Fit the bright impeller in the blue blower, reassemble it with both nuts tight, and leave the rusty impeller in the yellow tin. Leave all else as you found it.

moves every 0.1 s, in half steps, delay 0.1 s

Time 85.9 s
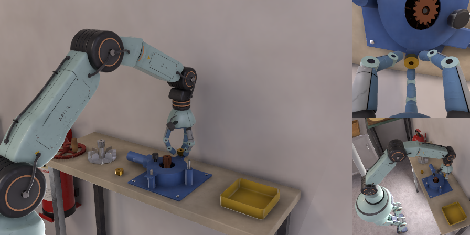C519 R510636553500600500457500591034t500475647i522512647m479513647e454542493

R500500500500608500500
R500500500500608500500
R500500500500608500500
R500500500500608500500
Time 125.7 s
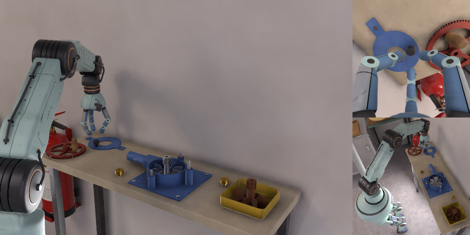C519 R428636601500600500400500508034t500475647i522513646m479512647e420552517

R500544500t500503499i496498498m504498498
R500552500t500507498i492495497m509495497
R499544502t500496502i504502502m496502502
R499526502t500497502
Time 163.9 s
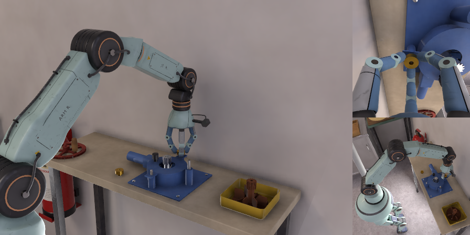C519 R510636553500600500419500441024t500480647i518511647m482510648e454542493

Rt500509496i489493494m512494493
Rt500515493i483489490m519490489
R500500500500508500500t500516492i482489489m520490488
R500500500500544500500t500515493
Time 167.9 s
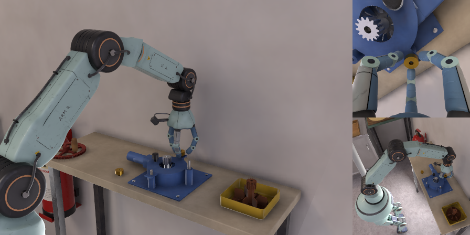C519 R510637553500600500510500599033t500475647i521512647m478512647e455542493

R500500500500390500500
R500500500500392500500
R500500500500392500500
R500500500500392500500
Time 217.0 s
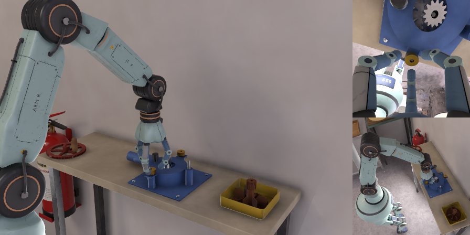C519 R485633521500600500571500430041t500472646i525514647m475515646e433521469

R429484561500496500500
R414496572500496500500
R408500578500494500500
R408500578502494501500
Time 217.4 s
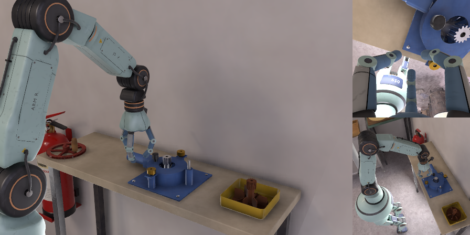C519 R469630534501600499573499432041t500472646i525514647m475515646e429521473

R405500578502494501500
R406500577501494503500
R408500578501494503500
R409500579502494501500
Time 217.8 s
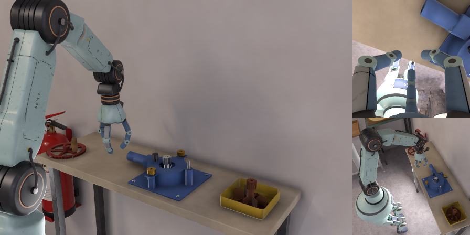C519 R448630552500600499576499436041t500471646i525514647m475515646e425524481

R406500580502494501500
R406500580502494501500
R408502578502494501500
R409502576502494501500
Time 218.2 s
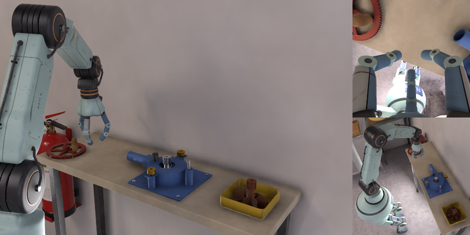C519 R428630569501600500579499439041t500471646i525514647m475515646e420529493

R410500577502494501500
R414500572
R426500561502498501500
R443500546502498501500
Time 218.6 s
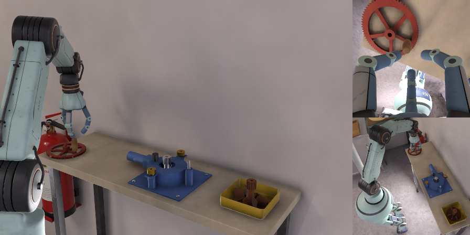C519 R409630585501600500581499442041t500471646i525514647m475515646e412538505

R463500531
R480500520
hold
R497500501
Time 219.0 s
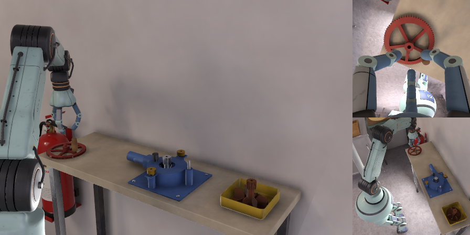C519 R402630592500600500582500443041t500471646i525514647m475515646e410541508

hold
R500500500
R502504501
R500512500500498500500
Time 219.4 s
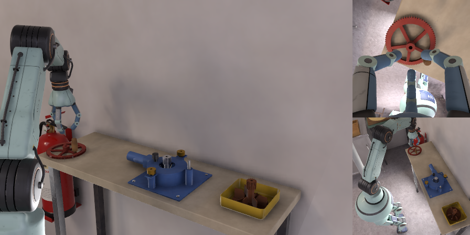C519 R402630592500600500582500443041t500471646i525514647m475515646e410541508

R501526498500496500500t500501500i499500500
R499546497500496500500t500505499i493496498m506496498
R498560496t500503500i497498500m503498500
R498558499500498500500t500506498i492495497m508495497
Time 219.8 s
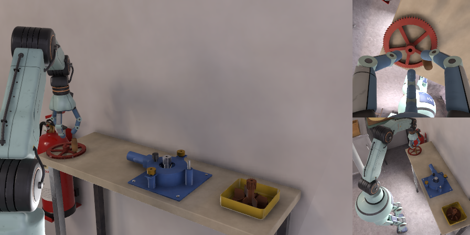C519 R402637591500600500583500444035t500474646i522513646m478513645e409543510

R500550500t500499500i500500501m499500500
R500534500t500506498i492496497m507496497
R500522500t500498501i503502501m497502502
Ri504502501
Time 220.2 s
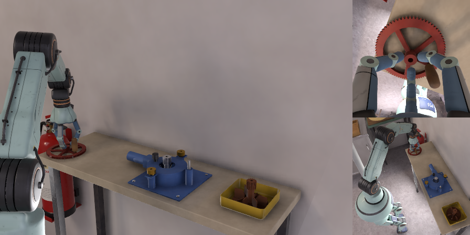C519 R402647591500600500583500445025t500478645i517510645m483510644e409546513

R500502500t500496502
Rt500499501i501501501m499500501
Rt500504501i497499501m503498501
Rt500505500m504498500
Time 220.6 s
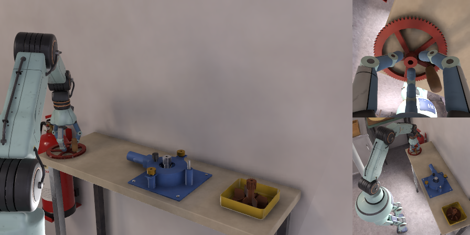C519 R402648591500600500583500445032t500476647i521512646m479512647e409546513

Rt500505500i496498500m505497500
Rt500506500i495497500m505497500
Rt500501500m504497500
Ri496497500m501500500
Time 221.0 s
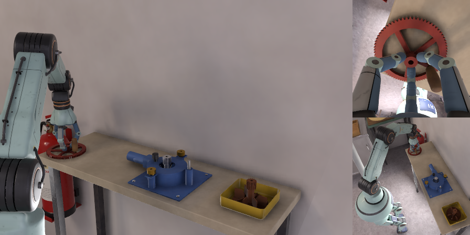C519 R402648591500600500583500445022t500479647i516509647m484510648e409546513

Rt500506498i495497498m506496497
Rt500514494i487493492m514492492
Rt500519491i481489487m521488487
Rt500515493i485491491m518490490
hold
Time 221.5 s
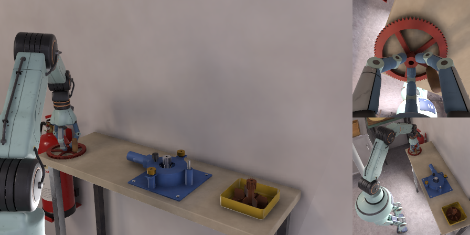C519 R402648591500600500583500445019t500482646i514509646m485509647e409546513

Rt500513494m517489490
hold
hold
R501484498
R509468494
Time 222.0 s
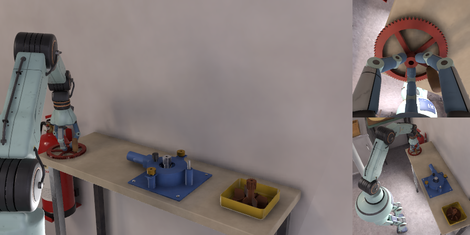C519 R402647591500600500583500445019t500482646i515509646m485509647e409546513

R531458482t500514493i483491490m518488489
R557452465t500516493i481490489m520487488
R581454453t500518491i479488487m522486486
R595462443t500519491i478488486m523485485
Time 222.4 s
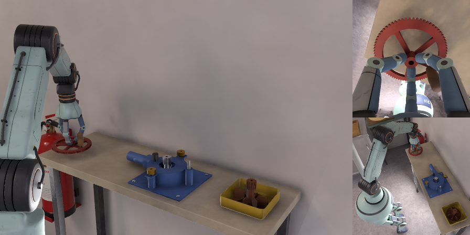C519 R413638585500600501583500445019t500483646i514509646m485509647e415538505

R601468442498502499500t500518491
R601466442
R599468441
R599468441
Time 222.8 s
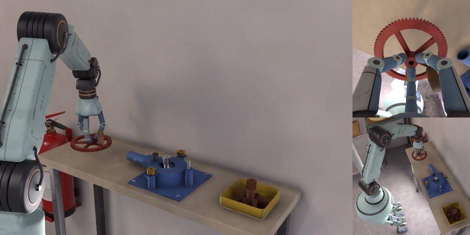C519 R435631572500600501583500444018t500483646i514509646m484509647e423530493

R599468441
R599470441498502499500
R601470442
R601470442
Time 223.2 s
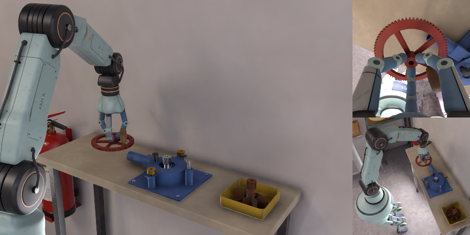C519 R456625558500600501582501443018t500483646i514509646m484509647e429525484

R602474440
R602480440
R603486443
R603488443498502499500
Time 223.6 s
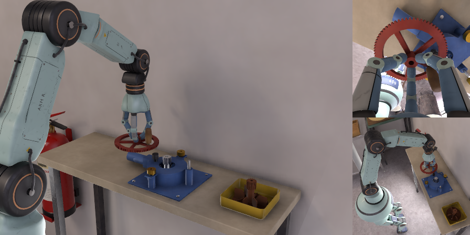C519 R478621545500600501582501443018t500483646i514509646m484509647e434524478

R605488440
R602490440
R598494443
R593498447
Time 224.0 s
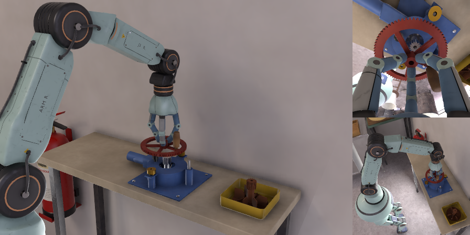C519 R500619532499600501582501443018t500483646i514509646m484509647e441525475

R580504455
R562510464
R536514478
R517516489
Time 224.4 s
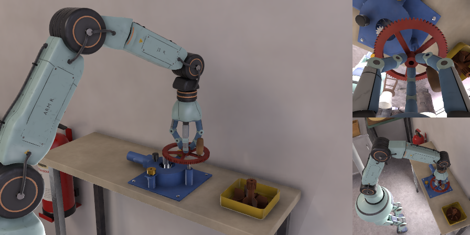C519 R514621524500600500582501443018t500483646i514509646m484509647e448528475

hold
R500500500
hold
hold
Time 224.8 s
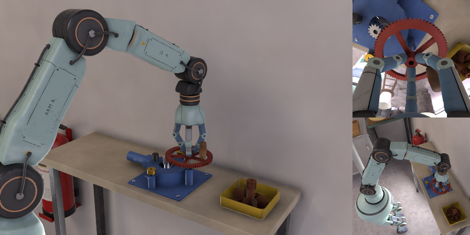C519 R515623523500600500582500443018t500483646i514509646m484509647e449529475

R501500503498500499500
R500502507495500497500
R498504506495500497500
R499506502
R500508500
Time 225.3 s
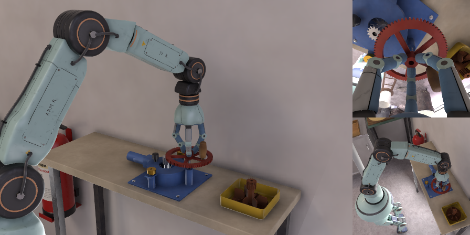C519 R515624524502600498582497443018t500483646i514509646m484509647e449529477

R500508500
R500506500
R500506500
R500508500
